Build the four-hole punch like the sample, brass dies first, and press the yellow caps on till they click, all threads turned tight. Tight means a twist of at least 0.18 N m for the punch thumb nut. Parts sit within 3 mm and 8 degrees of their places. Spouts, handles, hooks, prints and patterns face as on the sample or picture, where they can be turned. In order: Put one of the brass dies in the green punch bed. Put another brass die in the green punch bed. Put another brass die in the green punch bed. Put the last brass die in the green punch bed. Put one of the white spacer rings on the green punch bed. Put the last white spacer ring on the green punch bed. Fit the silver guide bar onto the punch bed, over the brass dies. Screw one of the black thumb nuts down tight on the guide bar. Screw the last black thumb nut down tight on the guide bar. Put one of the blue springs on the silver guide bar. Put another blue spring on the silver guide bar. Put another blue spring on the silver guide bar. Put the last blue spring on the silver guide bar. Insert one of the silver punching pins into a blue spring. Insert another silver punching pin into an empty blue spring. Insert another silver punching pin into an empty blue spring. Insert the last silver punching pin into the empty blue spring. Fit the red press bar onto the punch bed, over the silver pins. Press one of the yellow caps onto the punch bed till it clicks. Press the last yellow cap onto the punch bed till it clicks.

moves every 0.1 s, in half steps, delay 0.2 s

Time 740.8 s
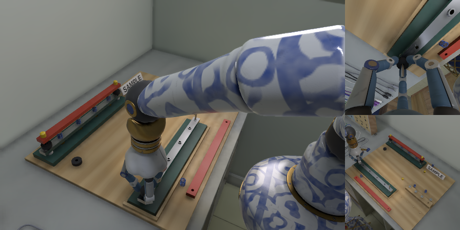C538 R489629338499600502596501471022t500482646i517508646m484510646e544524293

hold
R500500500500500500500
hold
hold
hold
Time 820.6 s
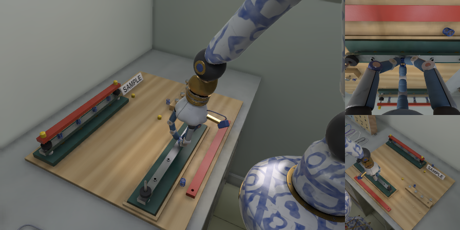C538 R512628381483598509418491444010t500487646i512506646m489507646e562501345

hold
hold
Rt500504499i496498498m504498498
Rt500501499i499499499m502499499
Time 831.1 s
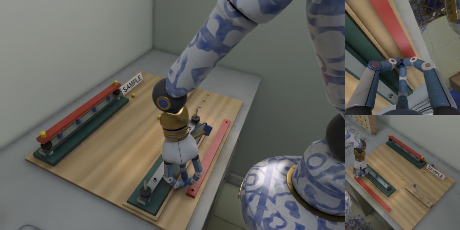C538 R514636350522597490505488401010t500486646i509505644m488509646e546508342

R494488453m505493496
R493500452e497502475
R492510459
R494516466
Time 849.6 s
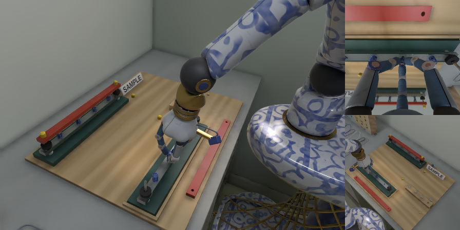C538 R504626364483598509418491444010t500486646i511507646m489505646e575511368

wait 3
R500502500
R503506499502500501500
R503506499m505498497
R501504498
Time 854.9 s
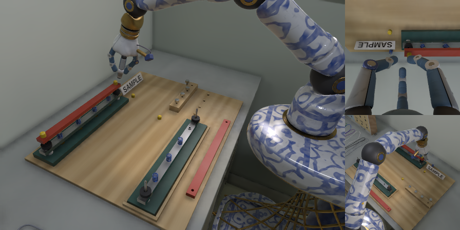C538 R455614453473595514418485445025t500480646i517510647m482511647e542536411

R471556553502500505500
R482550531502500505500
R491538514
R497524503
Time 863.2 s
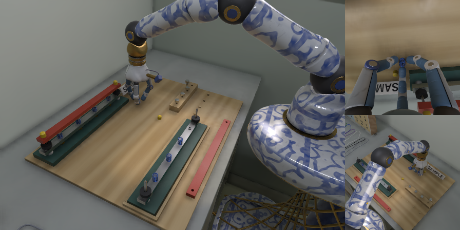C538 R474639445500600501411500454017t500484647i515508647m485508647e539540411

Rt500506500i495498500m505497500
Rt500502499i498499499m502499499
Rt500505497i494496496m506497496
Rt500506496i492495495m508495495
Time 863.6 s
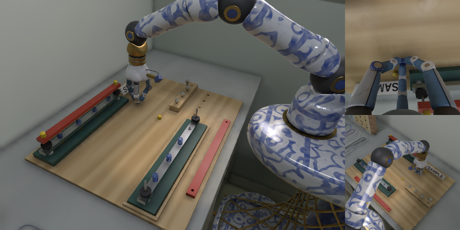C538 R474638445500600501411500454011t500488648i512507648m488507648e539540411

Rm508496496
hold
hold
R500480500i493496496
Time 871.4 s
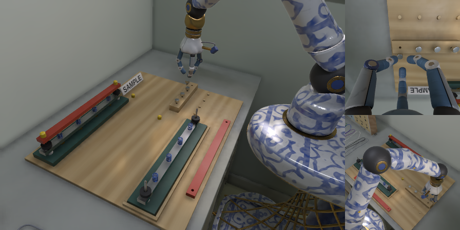C538 R523624476501600500417501444024t500480647i517510647m482510647e561516420

hold
hold
hold
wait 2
R500510500
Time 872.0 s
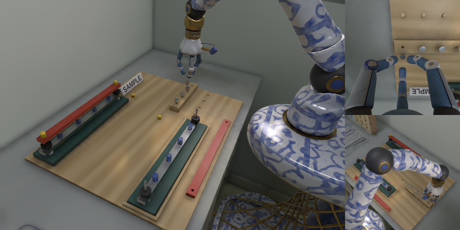C538 R523624477501600501417501444024t500480647i517510647m482510647e561516420

R501522498
R500534500
R500538500
R502532501
R503522499
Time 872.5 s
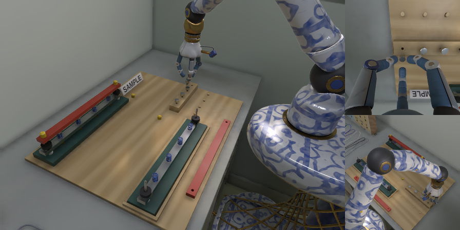C538 R523629476501600501417501444024t500480647i517510647m482510647e559519422

R500510500
hold
hold
hold
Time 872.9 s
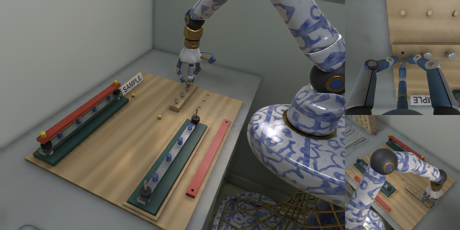C538 R523634476501600501417501444024t500480647i517510647m482510647e558520423

Rt500506500i495498500m505497500
hold
Rt500506500i495497500m505497500
Rt500506500i495497500m505497500
Rt500503498i497498498m504498498
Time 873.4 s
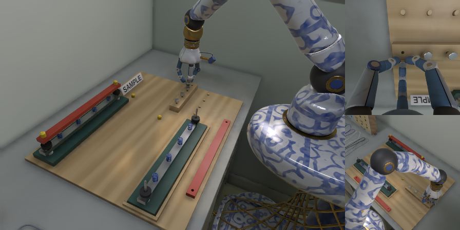C538 R523634476501600501417501444015t500485647i514508647m486508647e558520423

Rt500507496i491494494m510494494
Rt500512493i485491490m516491490
Rt500513493i483491490m517490490
Rm516491490
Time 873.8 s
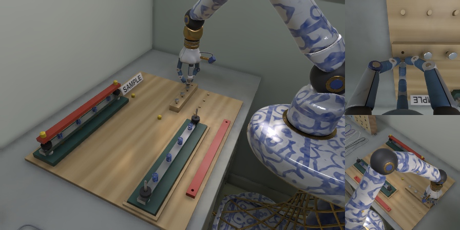C538 R523634476501600501417501444012t500487647i512507646m488507647e558520423

hold
hold
R500476500e504492489
R501450498e516480480
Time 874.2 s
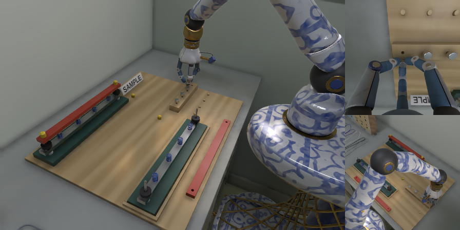C538 R523634476501600501417501444011t500487646i512507646m488507646e558520423

R501420492e530466473
R501406481e538460467
R498416450e541456454
R497438418
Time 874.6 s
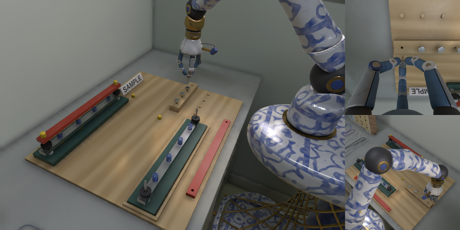C538 R523619475500600501417501444011t500487646i512507646m488507646e563514417

R495462395
R495478391
R495490389
R496496387
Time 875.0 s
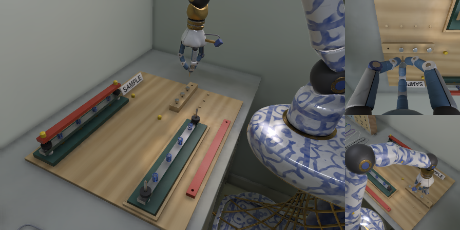C538 R522610455500600501417501444011t500487646i512507646m488507646e573505406

R497502385
R496506387
R496510387e522490464
R495512389e515494465
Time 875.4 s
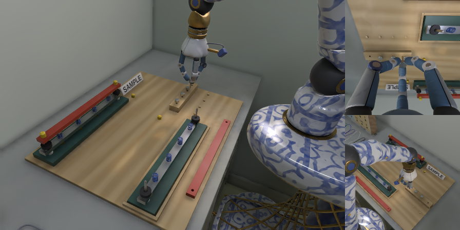C538 R521610432500600501417501444011t500487646i512507646m488507646e581501398

R495516391e510498468
R495518400
R496520415
R498520433
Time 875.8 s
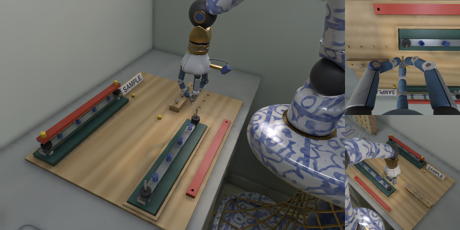C538 R520613409500600501417501444011t500487646i512507646m488507646e583501391

R498520454
R499518474
R500510489
hold
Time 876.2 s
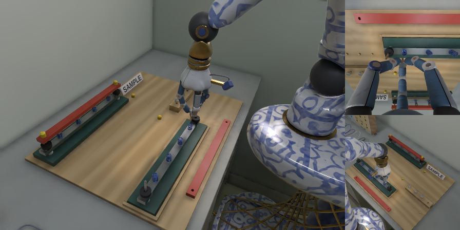C538 R520617399500600501417501444011t500487646i512507646m488507646e582502388

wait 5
R500500500
R500502500
R500504500
R499506502i484490490m517492490
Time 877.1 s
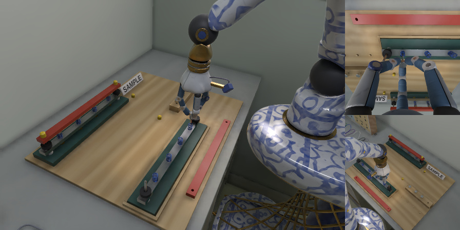C538 R520617399500600501417500444011t500487646i512507646m488507646e581502388

R499506502
R500508500
R500510500
R500512500
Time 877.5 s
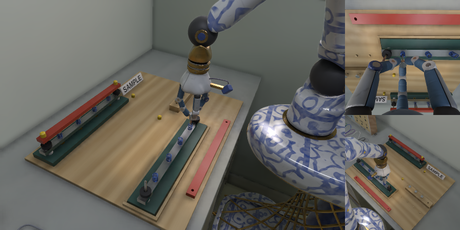C538 R520619399500600501417500444011t500487646i512507646m488507646e580502388

R500512500
R500510500
R500510500
R500510500
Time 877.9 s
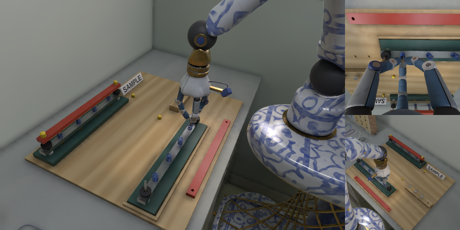C538 R520621399500600501417501444011t500487646i512507646m488507646e579503387

R500510500
R500510500
R500510500
R500510500
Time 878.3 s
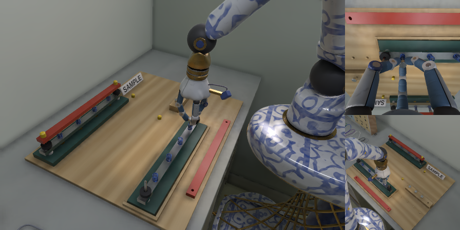C538 R520623399500600501417501444011t500487646i512507646m488507646e577504387

R500510500
R500510500
R500508500
hold
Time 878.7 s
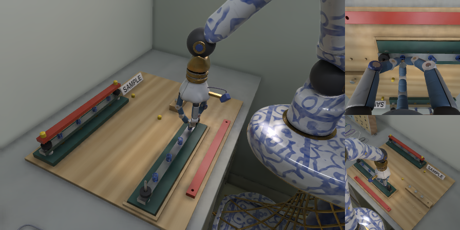C538 R520626399500600501417501444011t500487646i512507646m488507646e576505387

hold
hold
Rt500506497i491496495m508495495
Rt500499500i499500500m501500500
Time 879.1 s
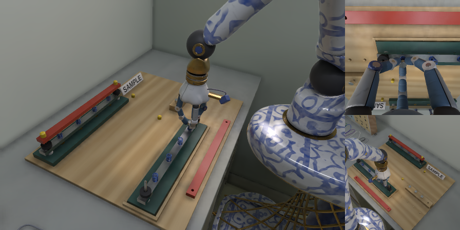C538 R520627399500600501417501444011t500487646i512507646m488507646e575505386

Ri501500500m499501500
Rt500499500i501500500m499501500
Rt500498500i502501500m499501500
Rt500498500i502501500m498501500
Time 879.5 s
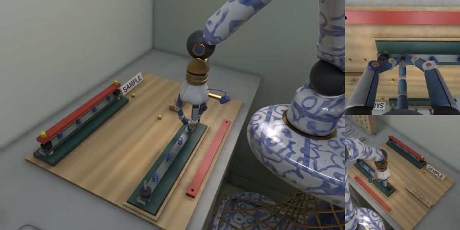C538 R520627399500600501417501444015t500485647i514508647m487508647e575505386

Rt500495500i504503500m496502500
Ri503502500
hold
hold
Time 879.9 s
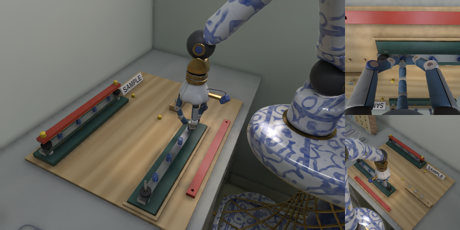C538 R520627399500600501417501444022t500481647i517510647m484509647e575505386

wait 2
R499488502
R499470502
R500448511
R503430527
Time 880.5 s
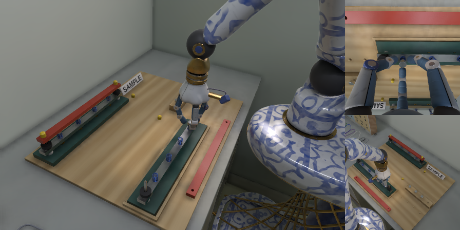C538 R520625399500600501417501444025t500480647i518510647m482510647e577504387

R503436555
R503462582
R503486600
R505500605e480506520
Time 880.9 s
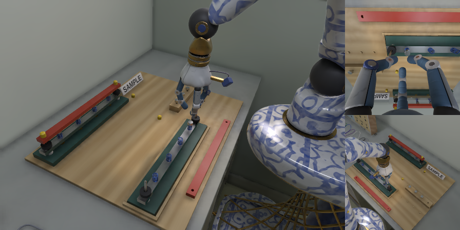C538 R520613407500600501417500444025t500480647i518510647m482510647e584501392

R505508605
R503514604
R505520605
R505522605
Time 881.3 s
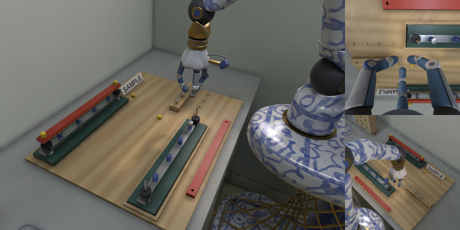C538 R521613428500600500417500444025t500480647i518510647m482510647e578503397

R505524600
R503526593
R503526581
R503526565
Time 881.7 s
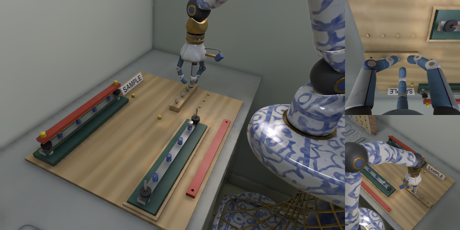C538 R522618449501600500417501444025t500480647i518510647m482510647e569507406

R502524546
R501520526
R501512513
R500506504
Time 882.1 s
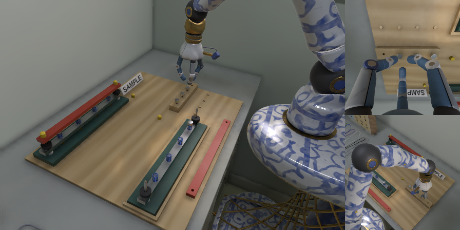C538 R522623462501600500417501444025t500480647i518510647m482510647e565512412

hold
hold
hold
hold
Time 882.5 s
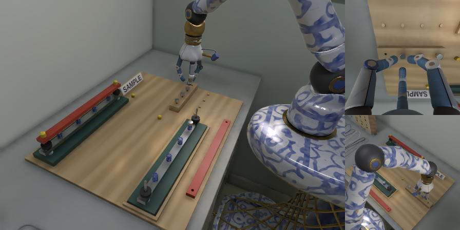C538 R522624463501600501417501444025t500480647i518510647m482510647e564512413

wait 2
R502510501
R502522501
R500534500e482514502
R501536498e481516504
R501532498e485512505
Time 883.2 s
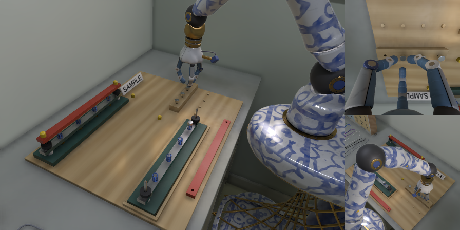C538 R522628463501600501417501444025t500480647i518510647m482510647e562514413

R500522500e492508505
Re495504502
R500502500
hold
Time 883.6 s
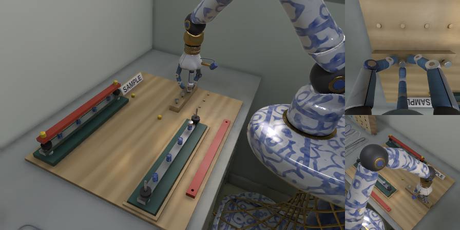C538 R522633462501600501417501444025t500480647i518510647m482510647e560516414

hold
Rt500505500i495497500m505497500
hold
Rt500505500i495497500m505497500
Rt500505500i495497500m505497500
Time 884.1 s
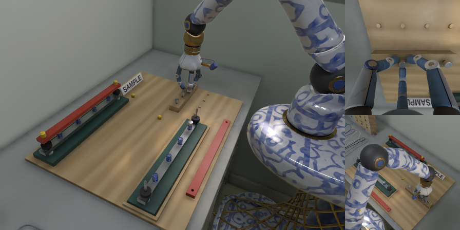C538 R522633462501600501417501444018t500483647i515509647m485508647e560516414

Rt500505500i497498500
Rt500504498i494496496m507496496
Rt500508495i487493492m513492492
Rt500513492i483490488m518490488
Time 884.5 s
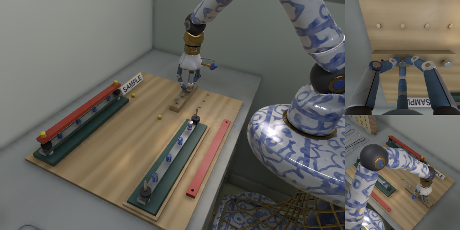C538 R522633462501600501417501444013t500486647i513507648m488507648e560516414

Ri484491490m517491489
Rt500512494
Rm516491490
hold
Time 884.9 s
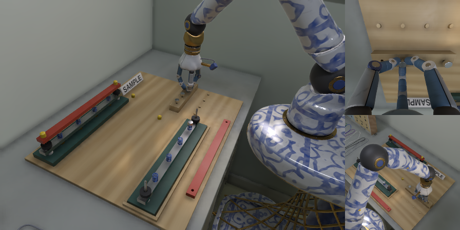C538 R522633462501600501417501444011t500486646i512507646m489506647e560516414

hold
R500474500
R500446500
R501416496
R499404487
R493424450
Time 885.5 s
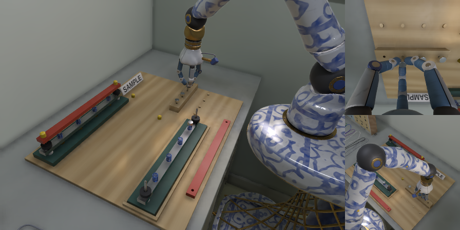C538 R522624462500600501417501444011t500486646i512507646m489506647e565511412

R487458411e536472450
R485484389e530478445
R484492385e527482451
R484496385e526486459
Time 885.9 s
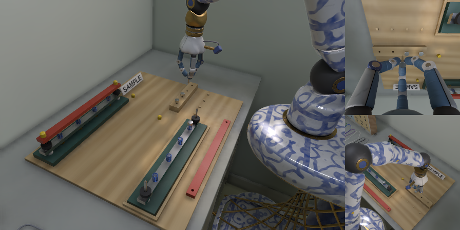C538 R520613447500600501417501444011t500486646i512507646m489506647e573505403

R484498385e523490462
R484500385e519492462
R484502385
R484504385
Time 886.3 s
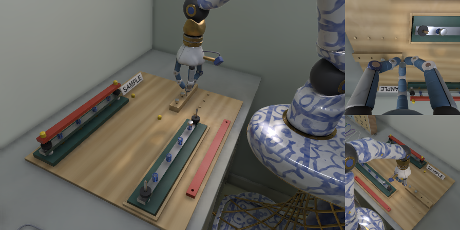C538 R517612423500600501417501444011t500486646i512507646m489506647e578503394

R484506385
R485508389
R485510394
R487512410
